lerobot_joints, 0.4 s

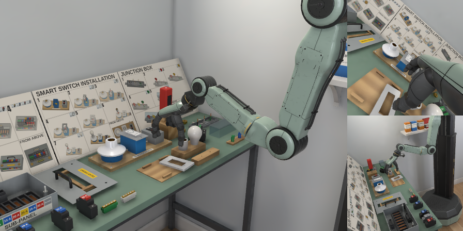R joints 34 4 108 5 -73 -7, 539 -264 908, 4 -2 -100, 90 -44 5, 95, tips 20 -1 148, 31 113 150, 8 113 150, -13 48 80. Torso joints 721. Base. Camera 292 1089 1518, 16 -92 -35, -98 -17 2
{"j1.pos": 33.9, "j2.pos": 4.5, "j3.pos": 108.5, "j4.pos": 5.2, "j5.pos": -73.4, "j6.pos": -7.4, "grip.pos": 82, "thumb_x.pos": 19.8, "thumb_y.pos": -0.5, "thumb_z.pos": 148.5, "index_x.pos": 30.9, "index_y.pos": 113.1, "index_z.pos": 149.9, "middle_x.pos": 8.4, "middle_y.pos": 113.3, "middle_z.pos": 149.8, "ring_x.pos": -13.4, "ring_y.pos": 48.2, "ring_z.pos": 79.6, "t1.pos": 721.4, "forward.pos": 0.0, "left.pos": 0.0, "turn_left.pos": 0.0}

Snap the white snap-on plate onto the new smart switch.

{"j1.pos": 27.3, "j2.pos": 2.6, "j3.pos": 109.2, "j4.pos": -12.6, "j5.pos": -74.7, "j6.pos": 20.0, "grip.pos": 71, "thumb_x.pos": 19.8, "thumb_y.pos": 6.5, "thumb_z.pos": 148.4, "index_x.pos": 30.9, "index_y.pos": 106.1, "index_z.pos": 149.9, "middle_x.pos": 8.4, "middle_y.pos": 106.4, "middle_z.pos": 149.8, "ring_x.pos": -13.4, "ring_y.pos": 48.0, "ring_z.pos": 79.9, "t1.pos": 721.4, "forward.pos": 0.0, "left.pos": 0.0, "turn_left.pos": 0.0}
